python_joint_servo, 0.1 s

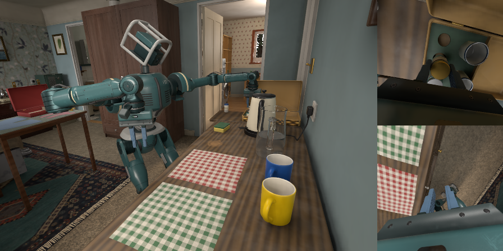R joints 103 57 -90 100 -82 99 -102, 462 -290 132, 1 0 -100, -57 -82 -1, 25. L joints 41 94 -36 83 85 -98 104, 337 631 86, -6 11 -99, 91 42 -1, 41. Torso joints 321. Base. Camera 1073 -568 413, -73 61 -32, 65 76 -4
right.servo_j([1.803, 0.995, -1.579, 1.739, -1.424, 1.724, -1.780])
right.gripper.move(0.025)
left.servo_j([0.724, 1.632, -0.630, 1.444, 1.482, -1.708, 1.822])
left.gripper.move(0.041)
torso.move(0.321)
base.move(0.000, 0.000, 0.000)

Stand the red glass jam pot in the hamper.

left.servo_j([0.717, 1.635, -0.642, 1.446, 1.487, -1.690, 1.824])
left.gripper.move(0.038)
